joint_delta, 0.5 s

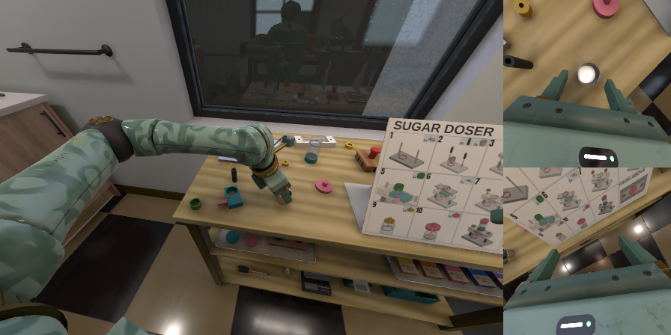R joints 106 76 -63 133 123 -117 -81, 470 -326 216, 49 -3 -87, -9 -100 -1, 110. L joints 99 38 -89 112 93 -78 -125, 546 72 55, 31 -32 -89, -70 -71 1, 69. Torso joints 198. Base. Camera 209 31 438, 69 28 -67, 37 -93 0

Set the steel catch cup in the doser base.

R501500500500501499500500 L476476481465458534487500
